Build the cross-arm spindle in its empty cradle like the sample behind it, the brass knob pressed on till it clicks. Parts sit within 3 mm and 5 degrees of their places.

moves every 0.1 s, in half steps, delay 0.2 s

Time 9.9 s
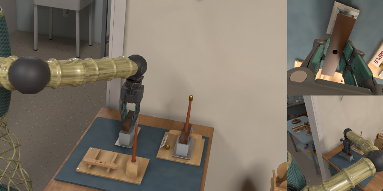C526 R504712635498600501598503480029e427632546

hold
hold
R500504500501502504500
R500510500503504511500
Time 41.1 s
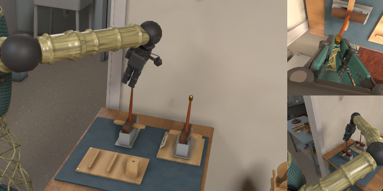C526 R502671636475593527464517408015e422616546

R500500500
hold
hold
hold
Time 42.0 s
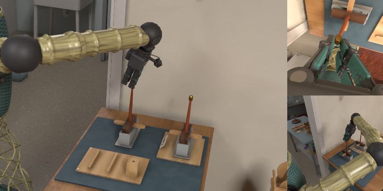C526 R502672636475593527464517408015e422616546

R497478500
R500486500500498500500
hold
hold
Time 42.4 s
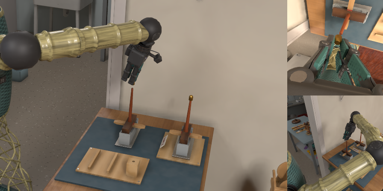C526 R502667636476593527464517408015e421614547

R500500500
hold
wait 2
R500504500
R500508500
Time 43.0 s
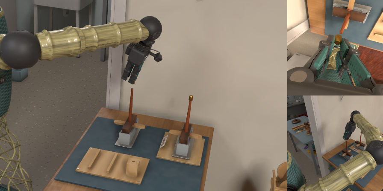C526 R502667636475593527465517408015e422613547

R500510500500502500500
R500510500
R500510500
R500510500
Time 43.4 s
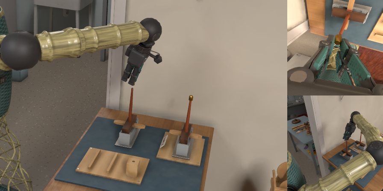C526 R502669636476593527464517408015e422614547

R500510500
R500510500
R500510500
R500510500
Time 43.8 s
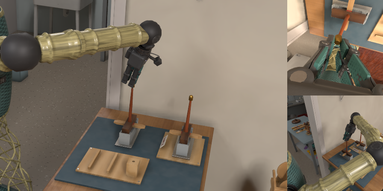C526 R502671636476593527464517408015e422615546

R500510500
R500510500
R500510500
R500510500
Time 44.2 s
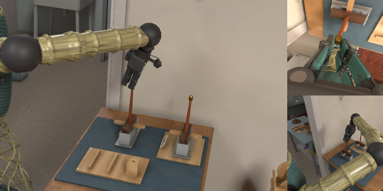C526 R502673636476593527464517408015e422616546

hold
R500500500
hold
hold
hold
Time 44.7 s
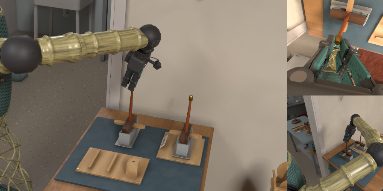C526 R502674636476593527464517408015e422617546

hold
hold
R500500500500500500511
hold
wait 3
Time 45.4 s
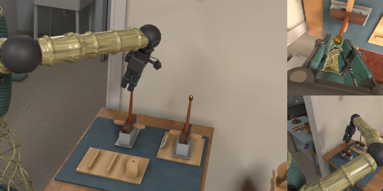C526 R502674636476593527464517408026e422617546

R500500503499500499500
R500498503494500494500
R499496501492498491500
R499496501489498491500
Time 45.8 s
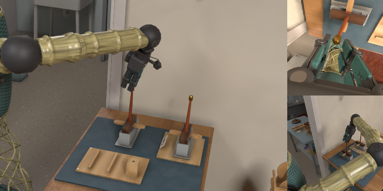C526 R502674636476593527464517408026e422616546

R499498501489500491500
R500498503490500490500
R499496501489498488500
R499494501488498490500
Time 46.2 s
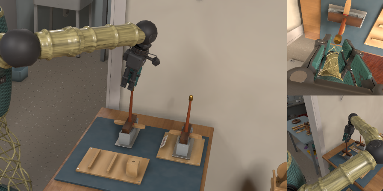C526 R502674636482596519466512407026e421612547

R500494503489500491500
R501498501490500490500
R500498500490498490500
R497496500489498488500
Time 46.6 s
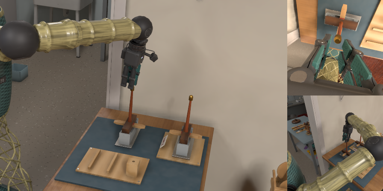C526 R502673637489599511467507406026e420607549

R499496501489500491500
R500496503490500493500
R501498501493500493500
hold
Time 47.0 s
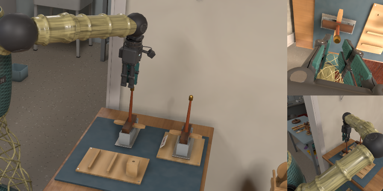C526 R502672637497600503468502405026e418602551

hold
R500500500500500500474
hold
hold
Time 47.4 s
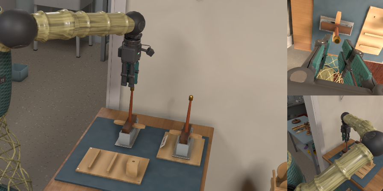C526 R502672637500600500468500405026e418600552

hold
hold
R500506500
R499514501
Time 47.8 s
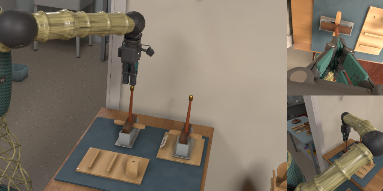C526 R502672637500600500468500405000e418600552

R499518501
R500520500
R501526499
R501534499
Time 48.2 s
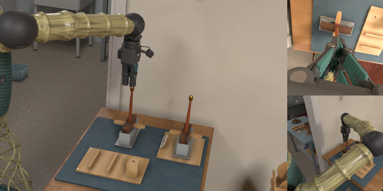C526 R502673637501600500468500405000e418600552

R501536499
R500536500
hold
hold
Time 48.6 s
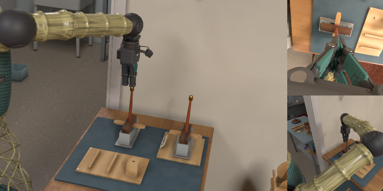C526 R501674637503600500468500405000e418600552

R503520500
R500500500501498507540
R490470498503498506540
R475444496503500503540
R446440493500500500535
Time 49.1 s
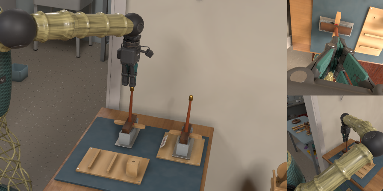C526 R502673637501600499469500405001e418600552

R425458491
R422470491
R431478491e463484466
R451484494
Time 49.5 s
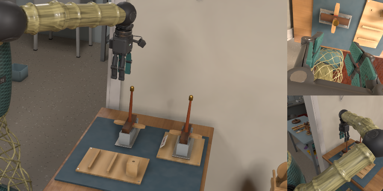C526 R491663636501600500469500405060e410593547

R472492496
R486496500
hold
hold
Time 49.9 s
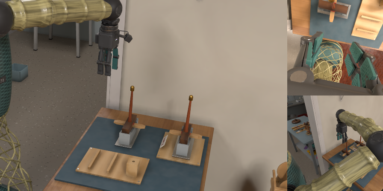C526 R480659634501600500469500405059e403590542

hold
hold
hold
hold
